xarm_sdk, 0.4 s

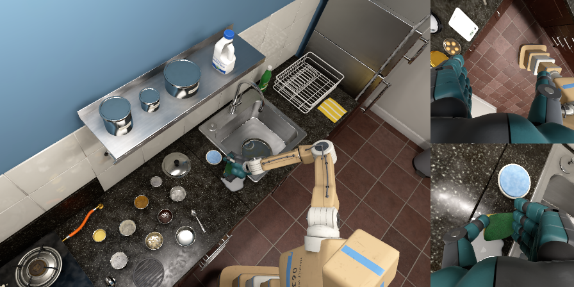R 290 -674 51, 38 -35 -85, -35 -91 22, 54, tips 0 -44 180, 43 35 184, 14 35 184, -14 35 184, -43 35 184. L 375 612 660, 0 0 -100, 0 -100 0, 156, tips 0 97 180, 43 -93 183, 14 -93 183, -14 -93 183, -43 -93 183. Camera 553 102 1616, -10 -51 -85, -99 -1 12
right.set_servo_cartesian([289.6, -673.8, 50.6, 165.8, -28.1, -14.5])
right.set_gripper_position(291)
right.move_thumb(0.0, -44.0, 180.5)
right.move_index(42.7, 35.3, 183.8)
right.move_middle(14.2, 35.3, 183.8)
right.move_ring(-14.2, 35.3, 183.8)
right.move_little(-42.7, 35.3, 183.8)
left.set_servo_cartesian([374.5, 611.8, 660.2, 180.0, 0.1, -0.1])
left.set_gripper_position(850)
left.move_thumb(0.0, 96.6, 180.2)
left.move_index(42.7, -93.4, 183.4)
left.move_middle(14.2, -93.4, 183.4)
left.move_ring(-14.2, -93.4, 183.4)
left.move_little(-42.7, -93.4, 183.4)

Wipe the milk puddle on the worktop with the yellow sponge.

right.set_servo_cartesian([315.2, -625.4, 49.4, 165.9, -28.3, -14.5])
right.set_gripper_position(212)
right.move_thumb(0.0, -41.8, 180.2)
right.move_index(42.7, 33.7, 183.6)
right.move_middle(14.2, 33.7, 183.6)
right.move_ring(-14.2, 33.7, 183.6)
right.move_little(-42.7, 32.8, 183.4)
left.set_servo_cartesian([376.3, 611.6, 659.8, 180.0, 0.2, -0.1])
